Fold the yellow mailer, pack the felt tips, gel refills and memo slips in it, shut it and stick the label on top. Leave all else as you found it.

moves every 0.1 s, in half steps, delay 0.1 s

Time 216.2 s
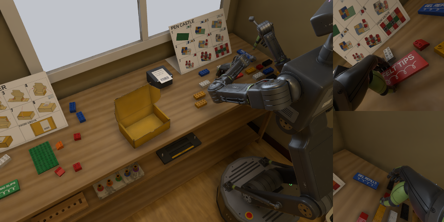C548 R639733600484596521579499561064t515507625i521586625m504586625r487587622l473589609e668733530 L590767566499600500550500414053t516489625i521421625m504421626r487421622l473410609e561716479

L499456498
L499446498
L499448498
L501466497
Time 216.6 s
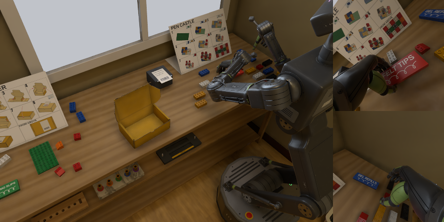C548 R639733600484596521579499561064t515507625i521586625m504586625r487587622l473589609e668733530 L590760566499600500550500414053t516489625i520421626m503422626r487422621l473410609e559714479

hold
L501496497
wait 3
L497496499t498482498
L497496497
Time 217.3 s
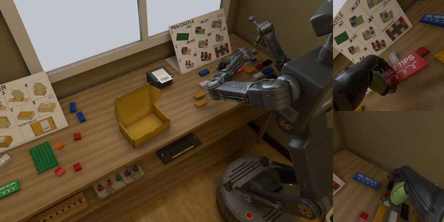C548 R639733600484596521579499561064t515507625i521586625m504586625r487587622l473589609e668733530 L590756566499600500550500414053t516489625i520421626m503422626r487422621l473410609e559712480

hold
hold
hold
R497526524t501502500i500499500m500499500l500499500 L490478463e471494482
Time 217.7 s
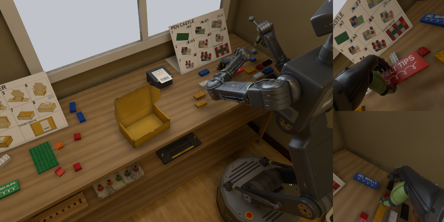C548 R639733600484596521579499561064t515507625i521586625m504586625r487587622l473589609e668733530 L590756566499600500550500414053t515489625i520422626m503421626r487421621l473410609e559712480

R494554552500502500500t501507500i500496500m500498500 L479458431500498500500e448492463
R493566561t500502500i500499500m500499500 L474448416500496500500e444492453
R493564561501502502500t500498500i500501500m500501500 L476448415499496498500e451494453
R493564561501502502500m500501500 L476448415499496498500e453492454
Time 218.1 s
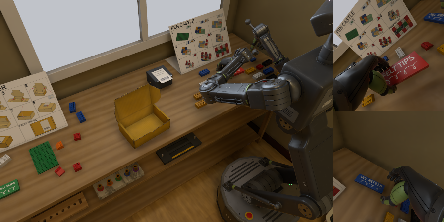C548 R638745611485597521580500560059t515511625i521584625m504585625r487587622l473588609e668732531 L586747552499600500552501414053t515489625i520422626m503421626r487421621l473410609e550711474

R494560559 L476450415e455490454
R497538537 L476448415498496501500e458486455
L478450421498496501500
L485466450
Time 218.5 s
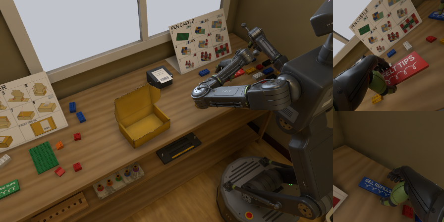C548 R637756621485597520580500560063t515508625i521586625m504586625r487587622l473588609e667729534 L580737535500600500554501416053t515489625i520422626m503421626r487421621l472410609e540709463

R499496498 L496488480
hold
L502498499
hold
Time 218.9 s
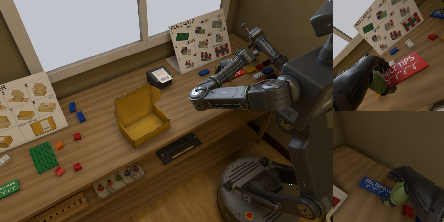C548 R637755621484597521580500560063t515508625i521586625m504586625r487587622l473588609e667729534 L579735531500600500554500416053t515489625i520422626m503421626r487421621l472410609e538708460

hold
R499496496
R499496496
hold
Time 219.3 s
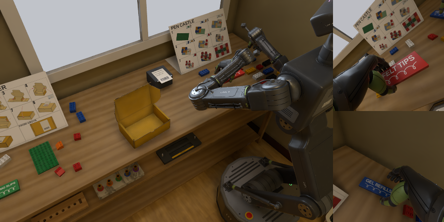C548 R637755621484597521580500560063t515508625i521586625m504586625r487587622l473588609e667729534 L579734530500600500554500416053t514489625i520422626m503421626r487421621l472410609e538708460

Lt501482498r500502500
hold
hold
R502518499
R503536501e511502501
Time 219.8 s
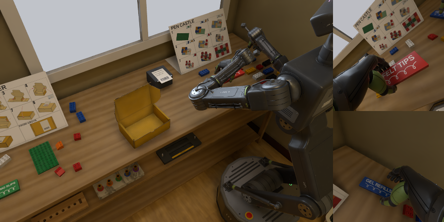C548 R637755621484597521580500560063t515508625i521586625m504586625r487587622l473588609e667729534 L579734531500600500554500416053t515489625i520422626m503421626r487421621l472410609e538708460

R502538499e516502503
R504530499e515502506
R503526497e512502504
R501524497e508500506
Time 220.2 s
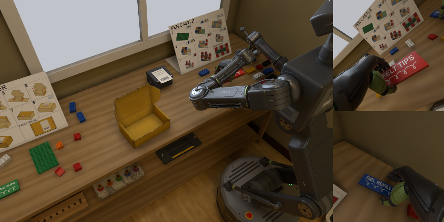C548 R637763621485597521580500560063t515508625i521586625m504586625r487587622l473588609e669730534 L579735531500600500554500416053t515489625i520422626m503421626r487421621l472410609e538708460

R500524500e508498504
R500524500e506498504
R501514497e503500503
hold
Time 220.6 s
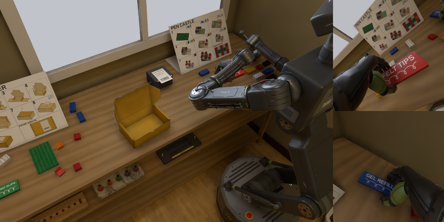C548 R637767621485596522580499560063t515508625i521586625m504586625r487586621l473588609e671730535 L579734530500600500554500416053t515489625i520422626m503421626r487421621l472410609e538708460

R499512498
hold
R499510498
R501502497
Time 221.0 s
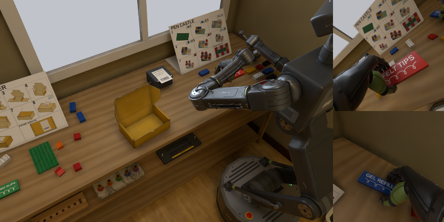C548 R637768621486597522580498560063t515508625i521586625m504586625r488586621l473588609e671730536 L579734530500600500554500416053t515489625i520422626m503421626r487421621l472410609e538708460

R501494497t500504500i500495500m500495501r500495501l500494500
R501494497m500495500r500495500
Ri500495500m500495500l500495500
Rt500503500i500495500m500495500r500495500l500495500
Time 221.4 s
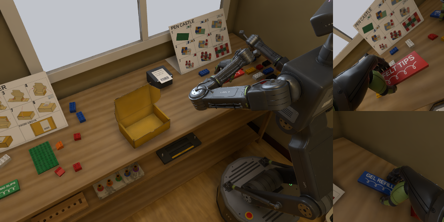C548 R637767621485597521580499560057t515510625i521582625m504582626r488583622l473583609e672730535 L579735531500600500554500416053t515489625i520422626m503421626r487421621l472410609e538708460

Rt500504500i500495500m500495500r500495500l500495500
Ri500495500m500495500r500495500l500495500
Rt500504500i500495500m500495500r500495500l500495500 Lt499482497i501510498
Rt500504500i500495500m500495500r500495500l500495500
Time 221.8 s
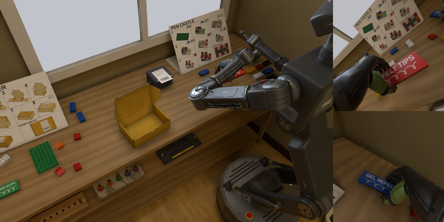C548 R637767621484597521580500560047t515514625i521576626m504576625r488577622l473577609e672730535 L579734530500600500554500416053t515489625i520422626m503421626r487421621l472410609e538708460

Rt500505500i500495500m500495500r500495500l500495500
Rt500505500i500495500m500495500r500495500l500495500
Rt500505500i500494500m500495500r500495500l500495500
Rt500504499i500498499m500499499r500494500
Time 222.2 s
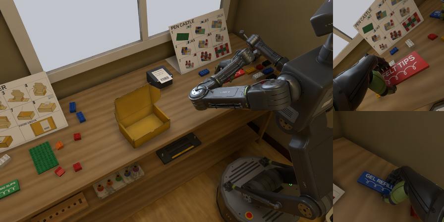C548 R637767621484597521580500560038t515518625i521571626m504571626r488571622l473571609e672730535 L579734531500600500554500416053t514489624i521422625m504422626r487421621l472410609e538708460

Rt500512498i500496499m500499499r500496500
Rt501519496i499493498m500498499r500498499 Lt501481498
Rt500519496i499492498m500496499r500497499
Rt500519496i500490498m500494499r500497499l500498500
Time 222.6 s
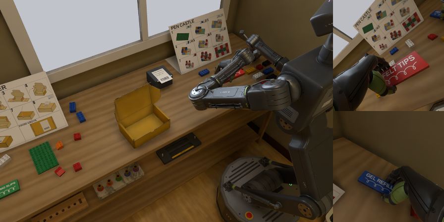C548 R637767621484597521580500560036t516519625i521570625m504570625r488568622l472568609e672730535 L579734531500600500554500416053t514489624i521422625m504422626r487421621l472410609e538708460

R499494498i500489498r500497499
R499476498
R502454499
R502444499
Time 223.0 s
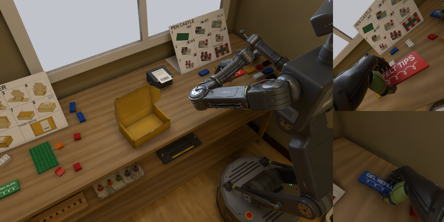C548 R637765621484597521580500560035t516520624i521570626m504569626r487568622l472567609e672730535 L579735531500600500554500416053t514489624i522422625m504422626r487421621l472410609e538708460

R501448497
R501468497
hold
hold
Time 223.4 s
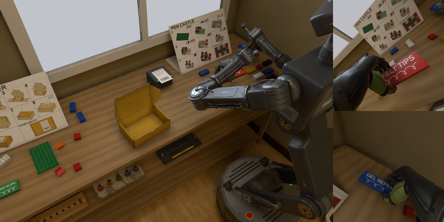C548 R637756621484596521580500560035t516520625i521570626m504569626r487568621l472566609e671728537 L579734530500600500554500416053t514489624i522422625m504422626r487421621l472410609e538708460

Rt498519496
R501496497 Lt502481498i499509499
R500490487500492500500
R501480470500480500500
R500472456500470500500
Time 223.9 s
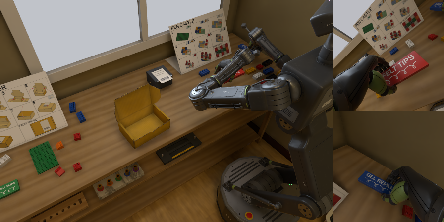C548 R637755619483597520577500563035t516520625i521569626m504569626r487568621l472567609e672729537 L579735531500600500554500416053t516489624i521422625m504422626r487421621l472410609e538708460

R498472450500468500500
R498472450500468500500e539518485
R499472452500466500500
R499470452500466500500
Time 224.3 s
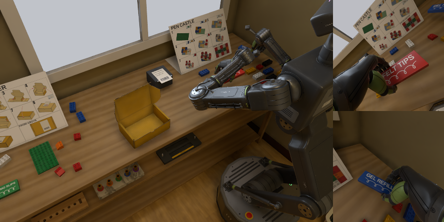C548 R636749609479597516560500580035t516520625i521569626m504569626r487568621l472567609e680734533 L579734530500600500554500416053t516489624i521422625m504422626r487421621l472410609e538708460

R499472452500468500500
R499472454500468500500
R499472452500468500500
R498476463500474500500
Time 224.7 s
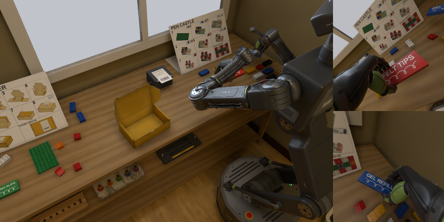C548 R636743599476597511539500592035t516520625i521569626m504569626r487568621l472567609e687737530 L579735530500600500554500416053t516489624i521422625m504422626r487421621l472410609e538708460

R500488481 Lt499482498m501506498
hold
R499498498498500501500
hold
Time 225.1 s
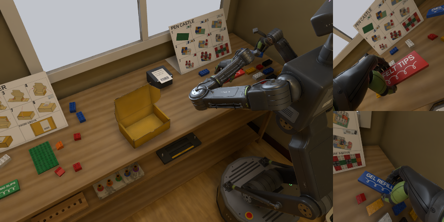C548 R636741595476597508531500595035t516520625i521569626m504569626r487568621l472567609e690737529 L579735531500600500554500416053t515489624i521422625m504422625r487421621l472410609e538708460

hold
B500502500
B499506500
B498513500
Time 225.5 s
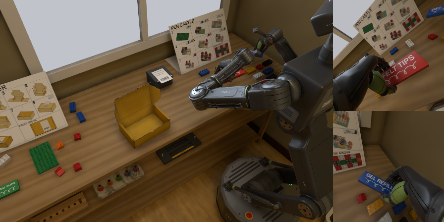C548 R635742595475597508531500595035t516520625i521569626m504569626r487568621l472567609e690737529 L579734530499600500554500416053t515489624i521422625m504422625r487421621l472410609e538708460

B497521500
B497528500
B496535500
B495541499
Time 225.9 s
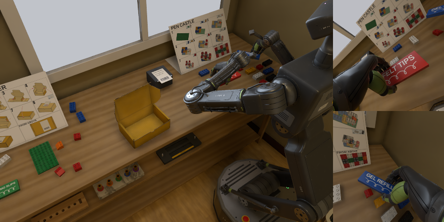C548 R628741589475597508531500595035t516520625i521569626m504569626r487568621l472567609e684737523 L572734524499600500554500416053t515489624i521422625m504422625r487421621l472410609e531708454

Rt497519496r501498500 B494546499
B493551500
B492556500
B492560499
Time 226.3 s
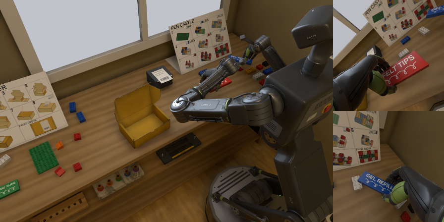C548 R612742575475597508531501595035t514519625i521569626m504569626r488569622l472567609e669737510 L556735510499600500554500416053t515489624i521422625m504422625r487421621l472410609e516708442

B492564499
B491567500
B491568500
B491569499
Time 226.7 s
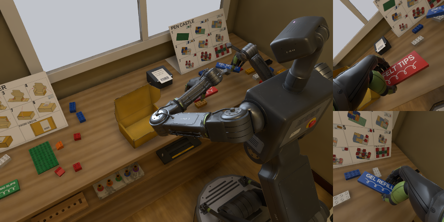C548 R591741557475597508532500595035t514519625i521569626m504569626r488569622l472567609e648737492 L535735492500600500554500416053t515489624i521422625m504422625r487421621l472410609e496708424

Rt500519496i500491498r500497499l500499500 B491569499
B491569500
B491568500
B491566499
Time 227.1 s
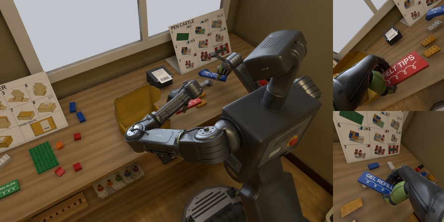C548 R569741537475597508532500595035t515519625i521569626m504569626r488568622l472567609e626737473 L512734472500600500554500416053t515489624i521422625m504422625r487421621l472410609e473708405

B492564499
B492560500
B493556500
B493552500
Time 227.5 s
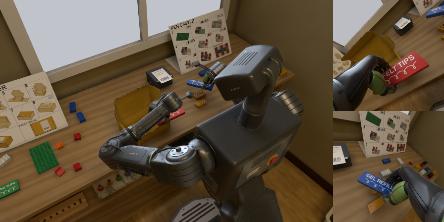C548 R548741519476597508532500595035t515519625i521569626m504569626r488568622l472567609e605737454 L491735455500600500554500416053t515489624i521422625m504422625r487421621l472410609e452708387

B494547499
B495540499
B496534500
B496528500
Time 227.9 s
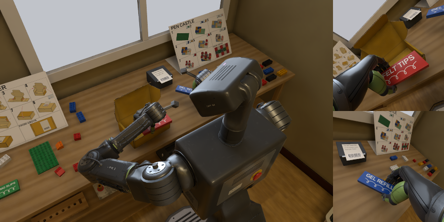C548 R533741506476597508532500595035t515519625i521569626m504569626r488568622l472567609e589737441 L477734442500600500554500416053t515489624i521422625m504422625r487421621l472410609e436708373

B497521500
B498514500
B499507500
hold
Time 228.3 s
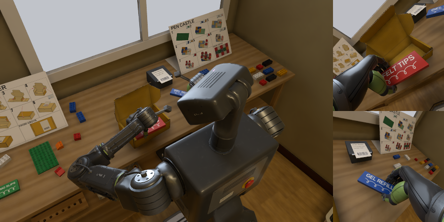C548 R527741501476597508532500595035t515519625i521569626m504569626r488568622l472567609e582737435 L470735437500600500554500416053t515489624i521422625m504422625r487421621l472410609e429708367

hold
hold
hold
hold
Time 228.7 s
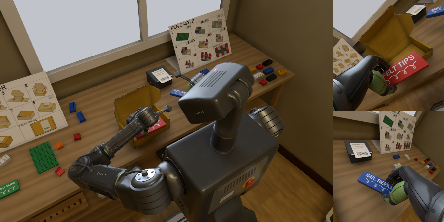C548 R528742501475597508532500595035t515519625i521569626m504569626r488568622l472567609e582737434 L471734437500600500554500416053t515489624i521422625m504422625r487421621l472410609e429708367

L496516531499498498500
L494536565501496496500
L494552576501494496500
L491560568501494496500
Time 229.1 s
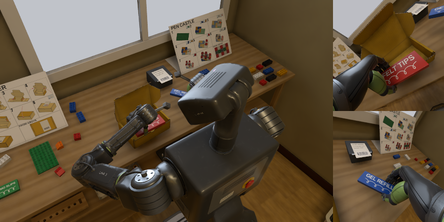C548 R528741501475597508532500595035t515519625i521569626m504569626r488568622l472567609e582737434 L470740446502600499555499417053t515489624i521422625m504422625r487421621l472410609e431709369

L487568557502492499500
L487572544501494504500e526518515
L488566534501496504500e522514514
L489554529503496503500
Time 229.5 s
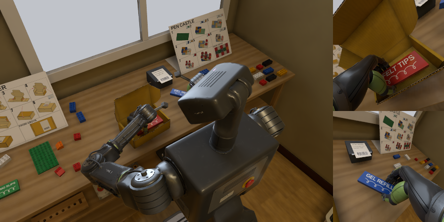C548 R528741501475597508532500595035t515519625i521569626m504569626r488568622l472567609e582737434 L467755458502600499559498419053t515489624i521422625m504422625r487421621l472410609e437713374

Rt501519496l500498500 L493540517
L499528503
L499522498
L499520498
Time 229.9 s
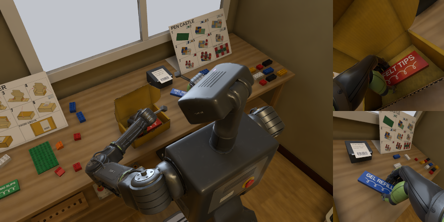C548 R528741501475597508532500595035t516519625i521569626m504569626r488568622l472566609e582738434 L466763461501600500560500420053t515489624i521422625m504422625r487421621l472410609e440716375

L501512497
hold
L499498498501500502500
L499496498
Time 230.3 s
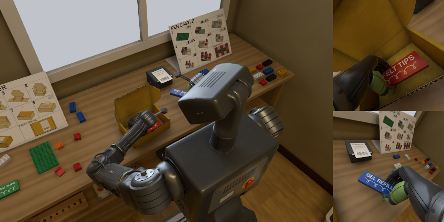C548 R528741501475597508532500595035t516519625i521569626m504569626r488568622l472566609e582737434 L466766461500600500560500420053t515489624i521422625m504422625r487421621l472410609e441717374

hold
Lt500486499i500508499m500504500
Lt500495500i500503500m500501500r500501500
Lt500501500i500499500m500499500r500499500l500499500
Lt500503500i500497500m500497500r500496500l500497499
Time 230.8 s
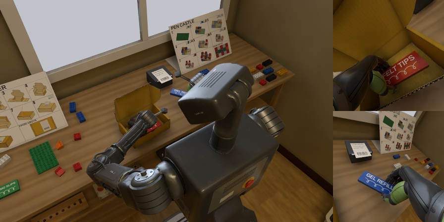C548 R528741501475597508532500595035t516519625i521569626m504569626r488568622l472566609e582737434 L466766461500600500560500420054t515490624i521421625m504421625r487421621l472410609e441717374

Lt500504500i500495500m500495500r500494500l500495498
Lt500507500i500489500m500490500r500490500l500494498
Lt500504500i500492500m500492500l500498499
Lt500501500l500502501
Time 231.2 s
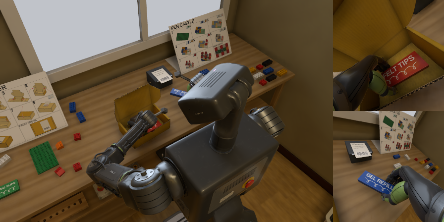C548 R528741501475597508532500595035t516519625i521569626m504569626r488568622l472566609e582737434 L466766461500600500560500420068t515496624i521413626m504413626r487413622l472405607e441717374

L499494498m500499500
Rt499519496 L499466498l500503501
L499438498
L499450498
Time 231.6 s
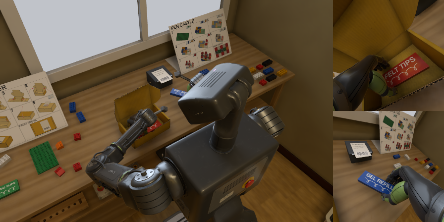C548 R528741501475597508532500595035t516519625i521569626m504569626r488568622l472566610e582738434 L466761461500600500560500420070t515496624i521411625m504411625r487410621l473409608e441716374

hold
hold
hold
R485490463501486496500 L496460476501498497500t500504500i500496500m500496500r500496500l500497499e480484492
R469482426502472493500 L489420453503496495500e462472481
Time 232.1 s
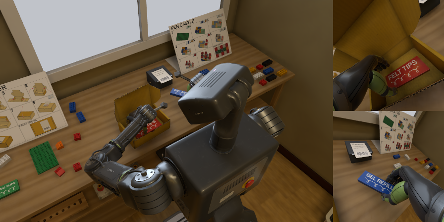C548 R528741501475597508532500595035t516519625i521569626m504569626r488568622l472566610e582737434 L466757461500600500560500420070t515496624i521411625m504411625r487410621l473409608e440714375

R454478414502468493500 L483402442503494495500l500497499e458470474
R442482422500466494500 L480408441503494495500e462470475
R434486435501466496500 L477410442503496495500
R431494445499466498500 L472412442501496496500
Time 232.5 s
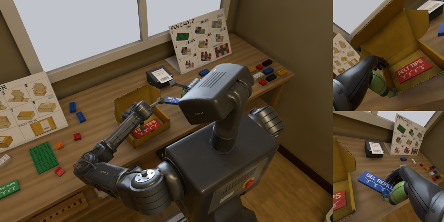C548 R519738485479598504510498599035t516519625i521569626m504569626r488568622l472566610e580739432 L463739450503600503563500423078t515499624i521407625m504407625r487406621l472405607e431708370

R429500450500466500500 L467414439501494496500
R429506456498466501500 L460418437501494496500
R429514465498466501500 L451426434501496496500
R429520471499466503500e491492511 L442434435503496495500
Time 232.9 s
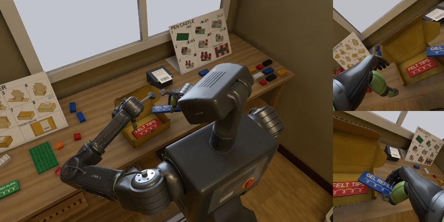C548 R503738475480598498485499599035t516519625i521569626m504569626r488568622l472566610e574739431 L456721438506600505566499425078t515499624i521407625m504407625r487406621l472405607e423702362

R431528477499466504500e503486522 L432448436
R436536485497466505500e499490515 L422462437501498497500
R440546491497466505500t498519496l501499499e493498504 L415480442
R443550494497468505500e492498501 L411494447499500498500
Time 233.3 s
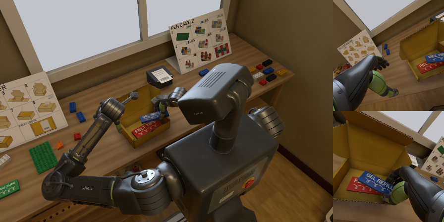C548 R488745469480598492460500592035t516519625i521569626m504569626r488568622l472566610e572737434 L442710425509599507568499426078t515499624i521407625m504407625r487406621l472405607e416696345

R451552497497470505500 L407510455499502498500
R461548503497476505500 L407520461500504500500
R480538503497486505500 L407530468
R496528501499496503500 L408534472499504503500
